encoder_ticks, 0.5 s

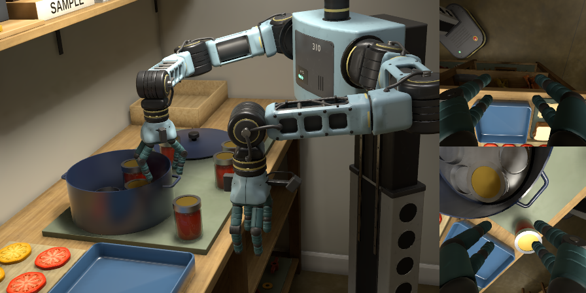R joints 79 19 -80 80 -102 94 59, 515 -48 184, 1 0 -100, -100 -2 -1, 61, tips 19 -38 131, 19 39 131, -19 39 131, -19 -38 131. L joints 103 75 -106 102 92 -86 -99, 453 386 209, 0 0 -100, 58 81 0, 64, tips 19 40 131, 19 -40 131, -19 -40 131, -19 40 131. Torso joints 800. Base. Camera 812 1292 777, -30 -88 -37, -94 34 -6
2942,2263,1137,2960,887,3114,2715,61,19,-38,131,19,39,131,-19,39,131,-19,-38,131,3216,2906,843,3210,3100,1072,919,64,19,40,131,19,-40,131,-19,-40,131,-19,40,131,800,0,0,2048

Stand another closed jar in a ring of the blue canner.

2918,2183,1110,2984,862,3104,2824,62,18,-39,131,19,39,131,-19,38,131,-19,-37,131,3216,2905,844,3211,3100,1072,921,63,18,40,131,19,-40,131,-19,-41,131,-19,40,131,800,0,0,2048
